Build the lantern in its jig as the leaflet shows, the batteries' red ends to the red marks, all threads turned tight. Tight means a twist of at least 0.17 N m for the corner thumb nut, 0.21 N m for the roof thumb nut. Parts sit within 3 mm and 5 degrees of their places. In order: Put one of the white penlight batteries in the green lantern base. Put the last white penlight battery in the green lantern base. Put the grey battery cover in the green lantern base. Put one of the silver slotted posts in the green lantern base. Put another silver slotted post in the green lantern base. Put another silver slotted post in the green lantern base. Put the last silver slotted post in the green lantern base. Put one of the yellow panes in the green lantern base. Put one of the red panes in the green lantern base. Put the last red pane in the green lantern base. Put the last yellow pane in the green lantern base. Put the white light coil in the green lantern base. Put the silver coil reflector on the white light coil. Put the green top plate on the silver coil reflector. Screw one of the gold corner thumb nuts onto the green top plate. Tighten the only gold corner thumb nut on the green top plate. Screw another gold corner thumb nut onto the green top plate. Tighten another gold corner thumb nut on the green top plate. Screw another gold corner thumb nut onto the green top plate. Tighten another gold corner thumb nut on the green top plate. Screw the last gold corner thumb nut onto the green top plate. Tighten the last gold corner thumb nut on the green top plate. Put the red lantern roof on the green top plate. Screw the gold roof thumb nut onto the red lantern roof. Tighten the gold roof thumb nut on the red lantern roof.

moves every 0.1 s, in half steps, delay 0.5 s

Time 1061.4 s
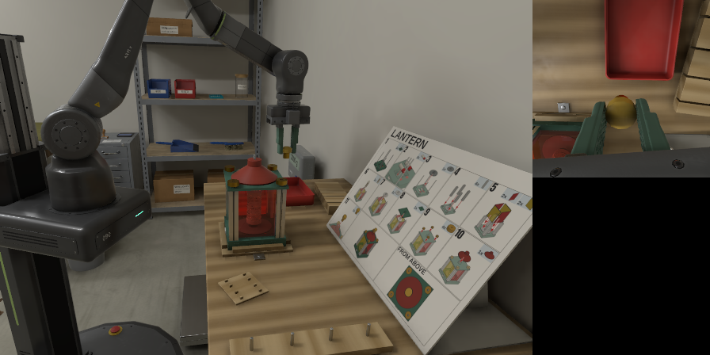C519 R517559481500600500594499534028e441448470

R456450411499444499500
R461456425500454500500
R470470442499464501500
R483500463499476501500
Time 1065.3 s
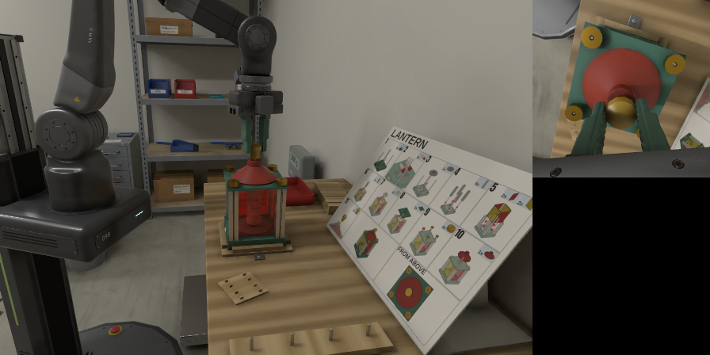C519 R497547435500600500590500544028e421437451

R500500500500608500500
R500500500500608500500
R500500500499608499500
R500500500500608500500
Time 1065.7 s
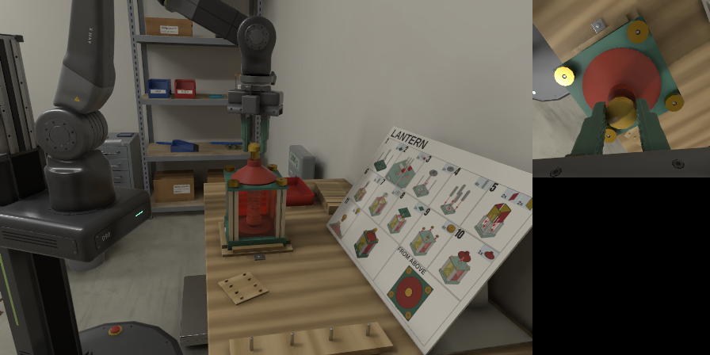C519 R497547435500600500593500464028e421437451

R500500500500610500500
R500500500499610499500
R500500500499608499500
R500500500500608500500
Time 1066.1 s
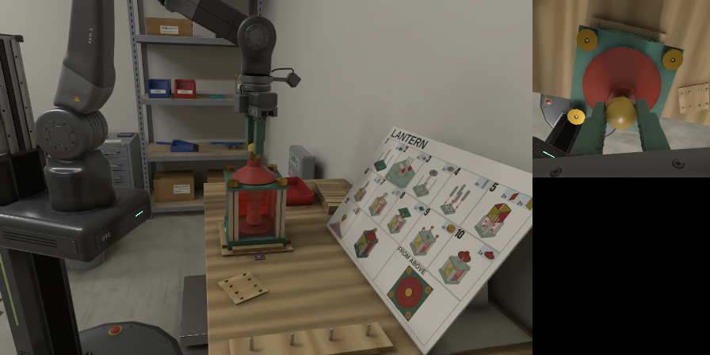C519 R497547435500600500527500404028e421437451

R500500500500608500500
R500500500499608499500
R500500500499610499500
R500500500500610500500
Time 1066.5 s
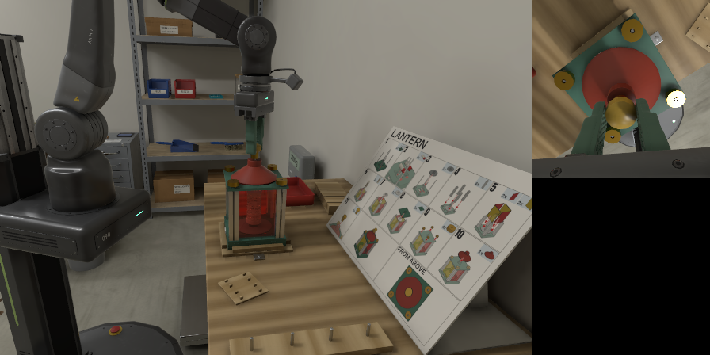C519 R497547435500600500456500410028e421437451

R500500500500608500500
R499500499500608500500
R499500499500608500500
R499500499500608500500
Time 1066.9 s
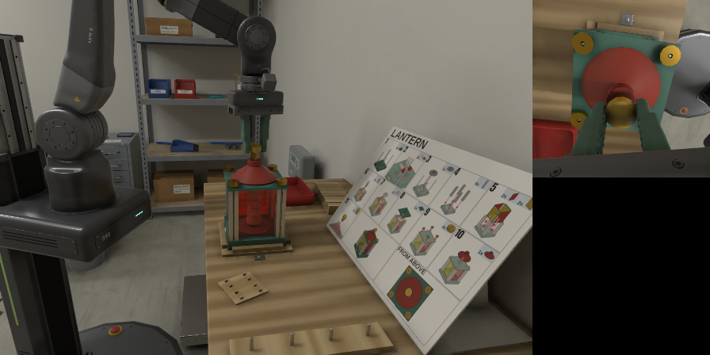C519 R497547435500600500404500471028e421437451

R499500499500610500500
R500500500500602500510
R500500500500564500508
hold
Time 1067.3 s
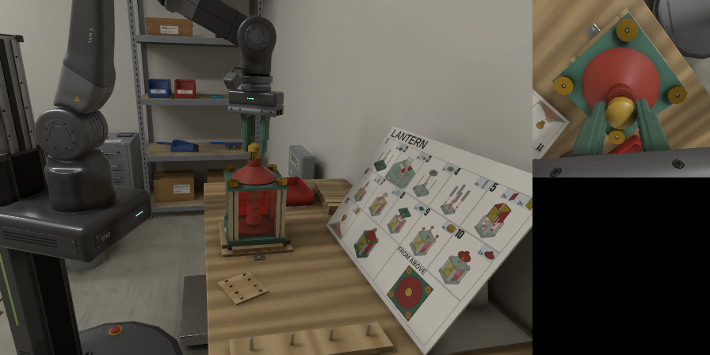C519 R497547435500600500414500551028e421437451

R499500499500504500500
R497500500
hold
hold
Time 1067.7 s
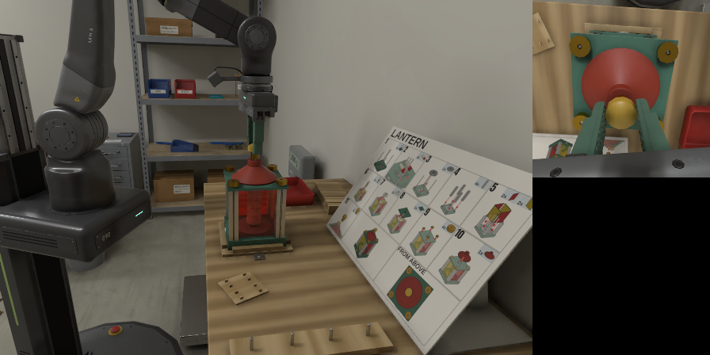C519 R497547435500600500473500596028e421437451

hold
hold
R499498499500452500500
R499496499500406500500
R497496500500392500500
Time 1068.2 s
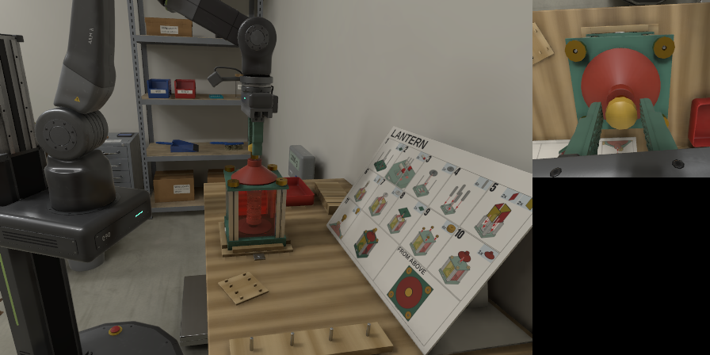C519 R497547435500600500478500598036e421438451

R499498501500392500500
R499500501500392500500
R499500499500390500500
R497500500500390500500
R497498500500392500500
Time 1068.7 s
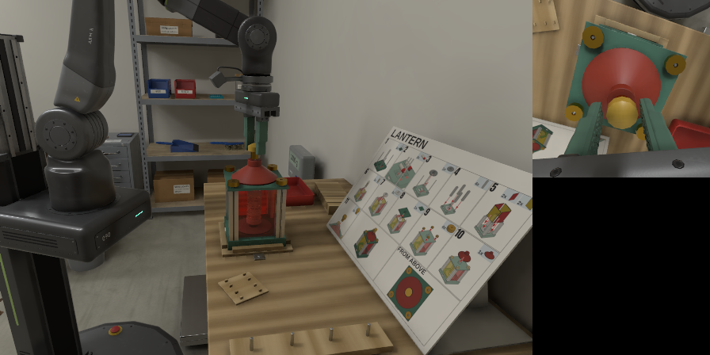C519 R497547435500600500437500578036e421437451

R499498499500392500500
R499498499500392500500
R499500501500392500500
R499500501500390500500
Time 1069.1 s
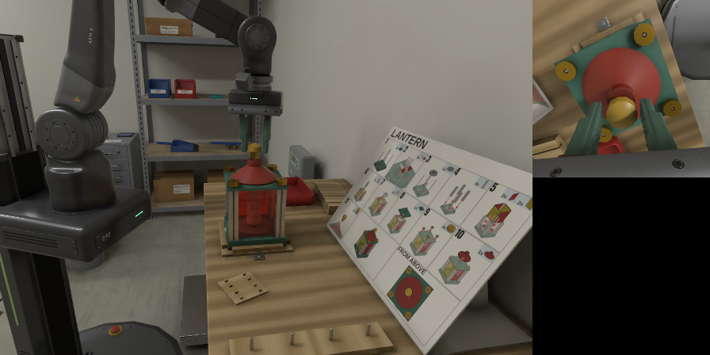C519 R497547435500600500400500506036e421437451

R499498499500390500500
R499498499500392500500
R499500501500392500500
R499500501500392500500
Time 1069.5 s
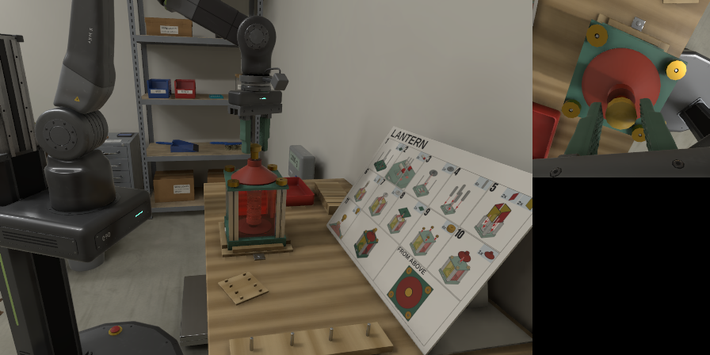C519 R497547435500600500428500431036e421437451

R499498499500392500500
R499498499500390500500
R497500500500390500500
R497500500500392500500
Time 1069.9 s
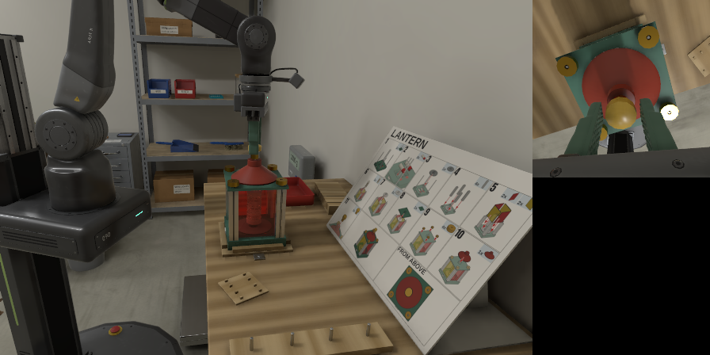C519 R497547435500600500502500400036e421437451

R497498500500392500500
R500498500500392500500
R500500500500390500500
R497500500499390499500
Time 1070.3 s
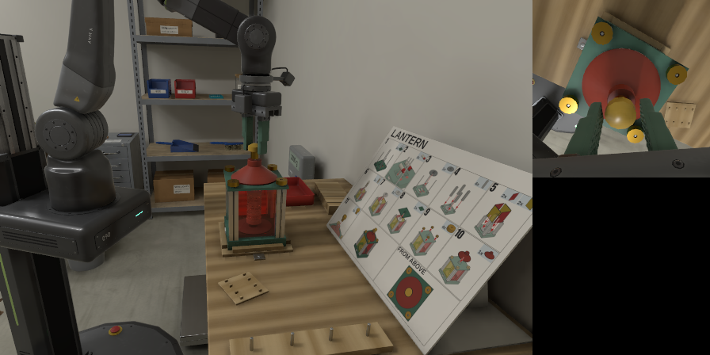C519 R497547435500600500582500443036e421437451

R497498500499392499500
R497498500500392500463
R500500500500392500500
R500500500500398500500
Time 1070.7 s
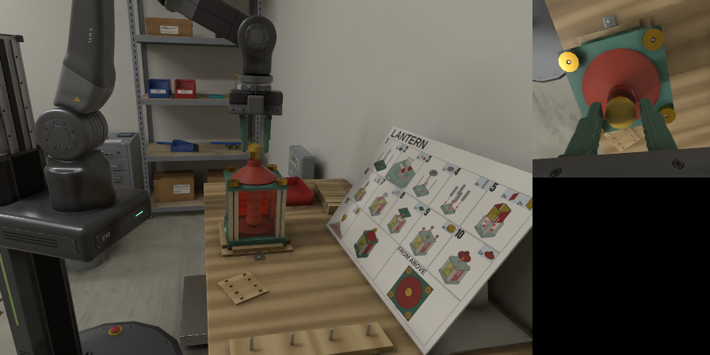C519 R497547435500600500599500511036e421437451

R497498500500434500500
R497498500500480500500
R497498500500538500500
R497498500500586500500
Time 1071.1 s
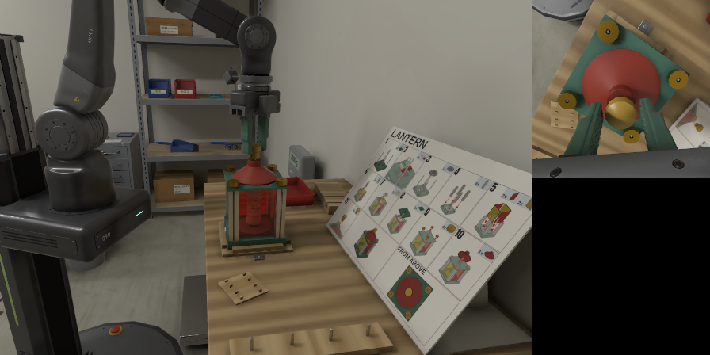C519 R497547435500600500559500581036e421437451

R497498500500606500500
R497498500500610500500
R499498501500610500500
R499498501500610500500
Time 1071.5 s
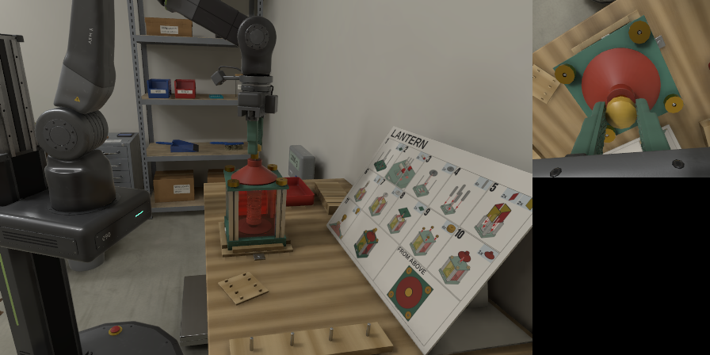C519 R497547435500600500535500594028e421437451

R499498501500610500500
R499498501500608500500
R499498501500608500500
R499498501500610500500
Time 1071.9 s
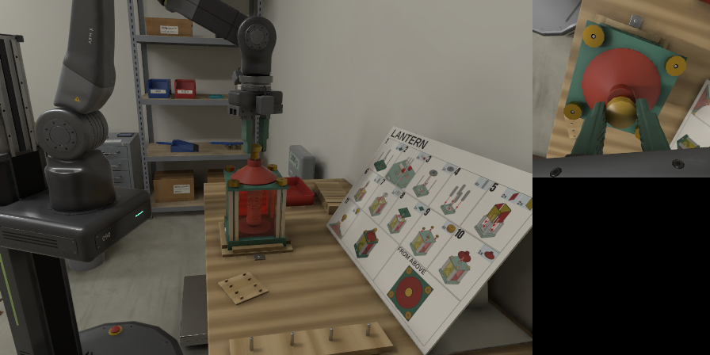C519 R497547435500600500588500547028e421437451

R500498500500610500500
R500498500500610500500
R500498500500610500500
R500498500500610500500
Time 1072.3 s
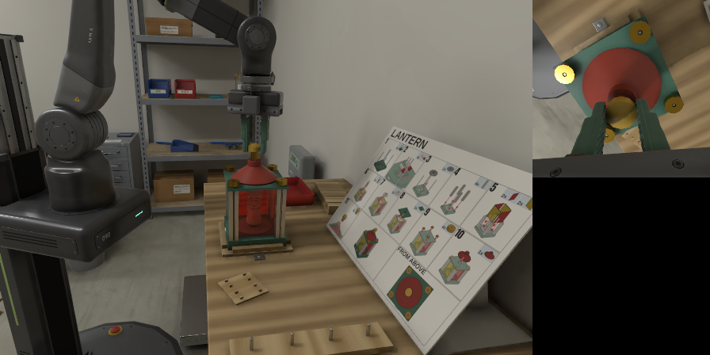C519 R497547435500600500594500467028e421437451

R500498500500610500500
R500498500500608500500
R500498500500608500500
R500498500500610500500
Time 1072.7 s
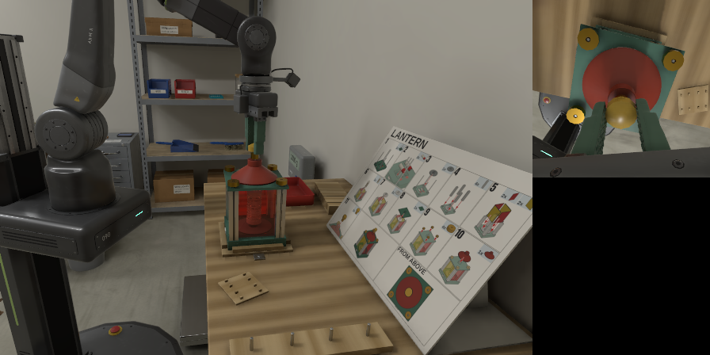C519 R497547435500600500539500408028e421437451

R500498500500610500500
R500498500500610500500
R499498499500610500500
R499498499500610500500
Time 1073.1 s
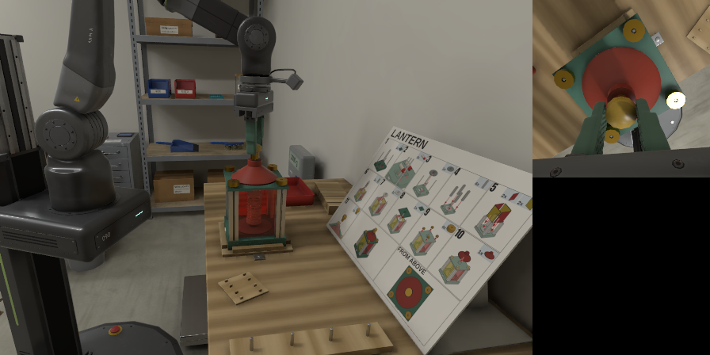C519 R497547436500600500458500409028e421437451

R499498499500610500500
R499498499500608500500
R499498499500608500500
R499498499500610500500
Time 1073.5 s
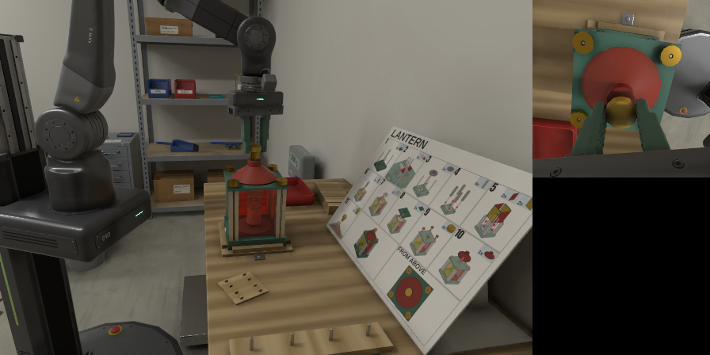C519 R497547436500600500404500471028e421437451

R499498499500610500500
R499498499500602500510
R499498499500564500508
R497498500500524500500
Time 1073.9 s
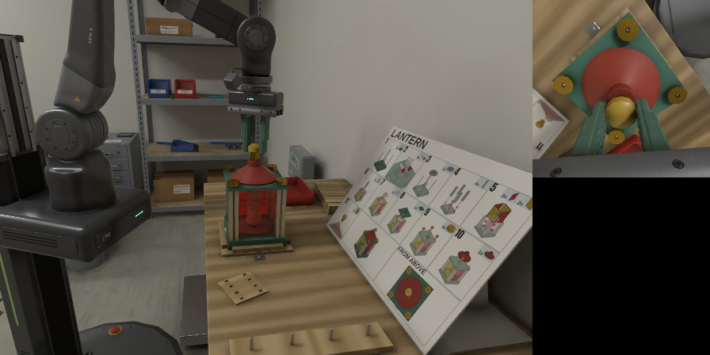C519 R497547436500600500414500551028e421437451

hold
hold
hold
hold
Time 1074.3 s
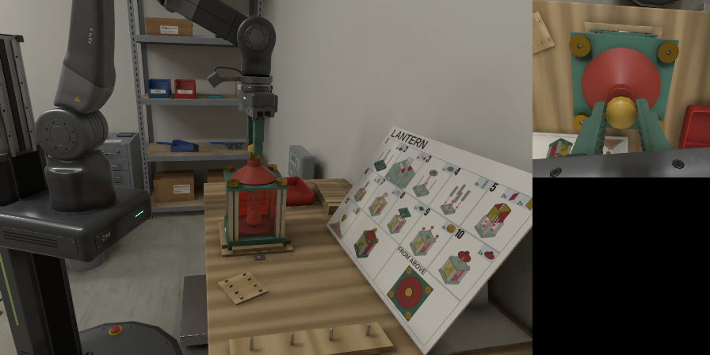C519 R497547435500600500473500596028e421437451

hold
hold
R499500499500452500500
R499500499500406500500
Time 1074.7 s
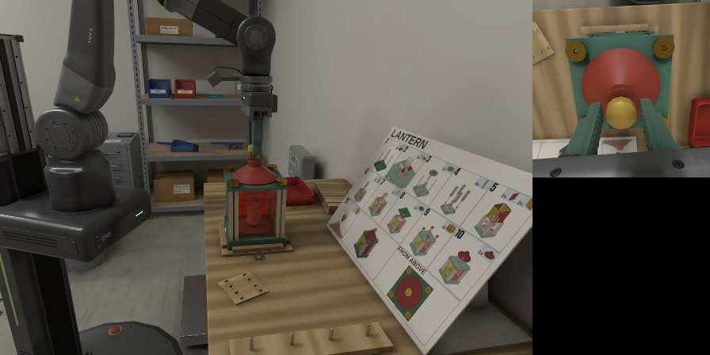C519 R497547435500600500478500597036e421437451

R500498500500392500500
R499498501500392500500
R497500500500392500500
R497500500500392500500
R499498499500390500500
R499498499500390500500
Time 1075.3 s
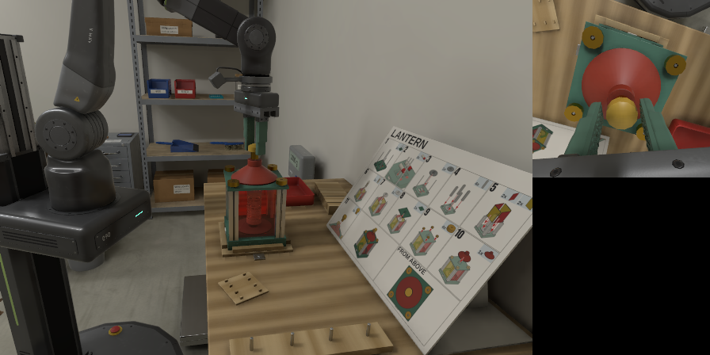C519 R497547435500600500437500578036e421437451

R497500500500392500500
R499500501500392500500
R499498501500390500500
R499498499500390500500
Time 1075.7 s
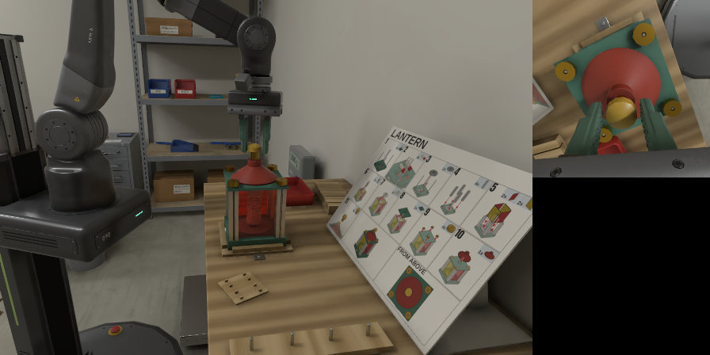C519 R497547435500600500400500496036e421437451

R499498499500392500500
R497500500500392500500
R499500501500392500500
R499498501500392500500
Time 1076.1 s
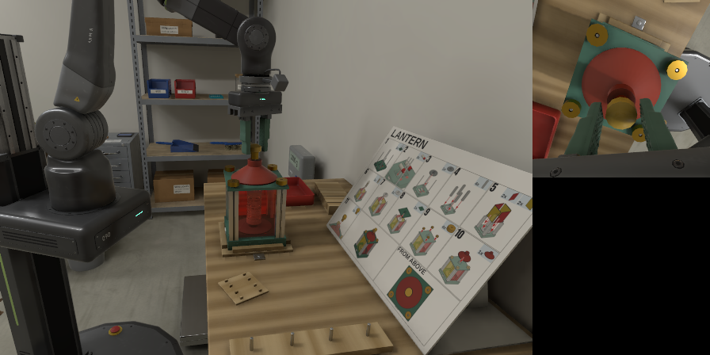C519 R497547435500600500428500431036e421437451

R499498499500390500500
R499500499500390500500
R497500500500392500500
R497498500499392499500
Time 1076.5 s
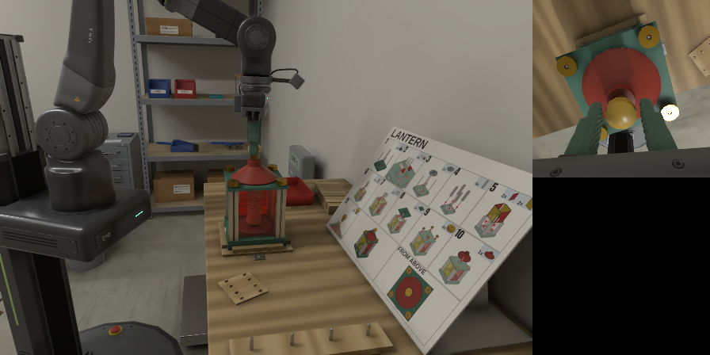C519 R497547435500600500503500400036e421437451

R497498500499392499500
R499500501500392500500
R500500500500390500500
R499498499500390500500
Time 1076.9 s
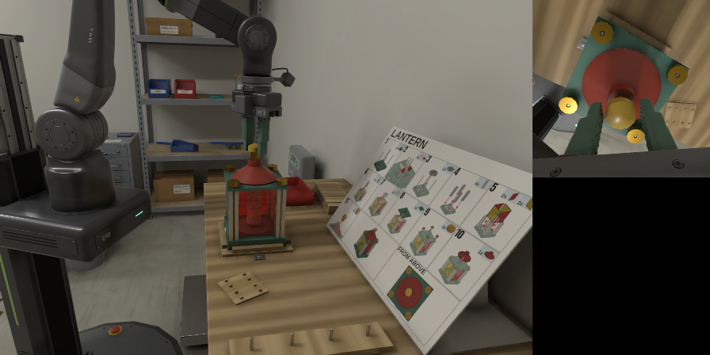C519 R497547435500600500582500443036e421438451

R499498499500392500500
R499498499500392500463
R497500500500392500500
R499500501500398500500
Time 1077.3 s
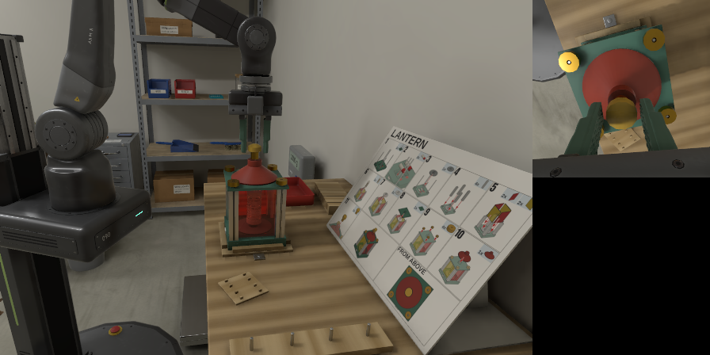C519 R497547436500600500599500511036e421437451

R499498501500434500500
R499498499500480500500
R499498499500538500500
R499498499500586500500
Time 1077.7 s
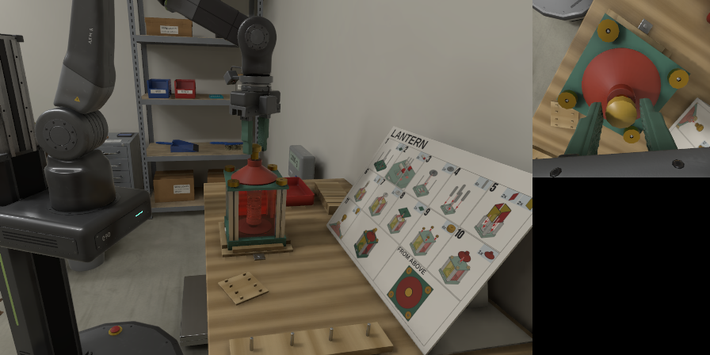C519 R497547435500600500559500581036e421437451

R500498500500606500500
R500498500500610500500
R500498500500610500500
R500498500500610500500
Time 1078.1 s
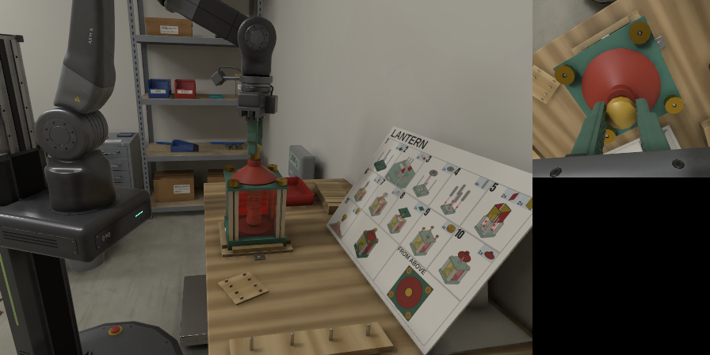C519 R497547435500600500535500594028e421437451

R500498500500610500500
R500498500500608500500
R500498500499608499500
R500498500499610499500
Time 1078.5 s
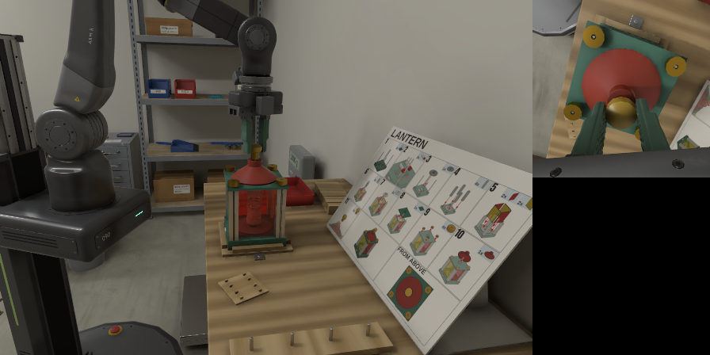C519 R497547435500600500592500538028e421438451

R500498500500610500500
R500498500500610500500
R500498500500610500500
R500498500499610499500
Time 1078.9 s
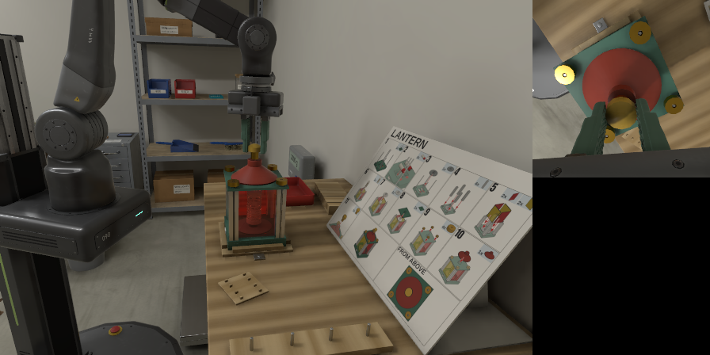C519 R497547435500600500594500467028e421438451

R500498500499610499500
R500498500500608500500
R500498500500608500500
R500498500499610499500
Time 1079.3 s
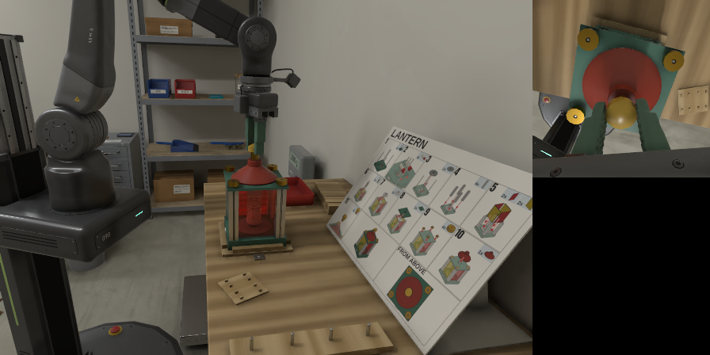C519 R497547435500600500539500408028e421438451

R499498499499610499500
R499498499500610500500
R499498499500610500500
R500498500500610500500
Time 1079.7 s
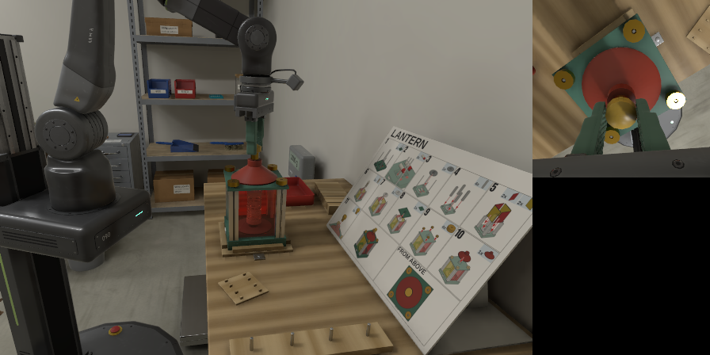C519 R497547435499600500458500409028e421438451

R500498500500610500500
R499498499500608500500
R499498499500608500500
R499498499500610500500
